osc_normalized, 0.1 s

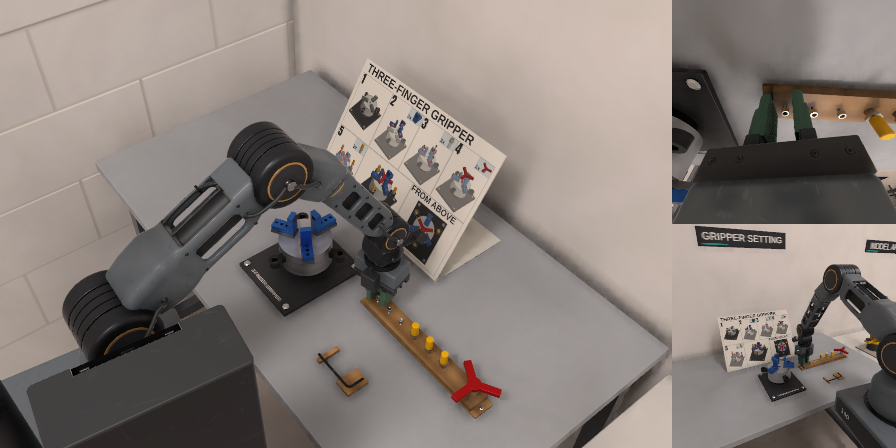R 113 -490 35, 0 -1 -100, -93 -37 0, 22. Base. Camera -637 24 1162, 61 -34 -72, -49 -87 -1

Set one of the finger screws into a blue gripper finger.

[0.000, 0.000, 0.000, 0.000, 0.000, 0.000, 1.00, 0.000, 0.000, 0.000]
